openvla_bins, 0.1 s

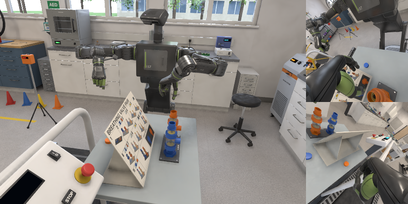R -296 -75 1181, -4 91 42, 26 41 -87, 0, tips 17 42 103, 19 52 106, 7 45 61, -10 43 55, -22 42 50. L 85 -35 1075, -2 90 43, 71 31 -63, 52, tips 15 -15 124, 23 -82 125, 6 -82 125, -10 -40 65, -21 -39 59. Base. Camera 692, 3 -90 -43

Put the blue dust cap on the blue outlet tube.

128 128 128 128 128 128 1 128 125 130 128 130 130 128 128 128 128 128 128 128 128 128 117 130 140 128 109 119 155 128 128 128 128 128 128 128 128 128 128 128 128 128 128 128 128 128 128
